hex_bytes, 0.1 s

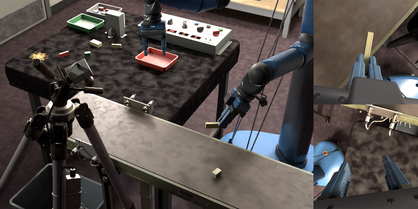R -19 878 1532, 4 96 -26, -100 6 8, 62. L 219 975 1198, -49 87 -6, -4 4 100, 10. Camera 1114, -1 60 80, 100 1 0

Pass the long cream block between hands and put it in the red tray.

7E180780082F8C87A779F8CB8B28277B78198E4FFF
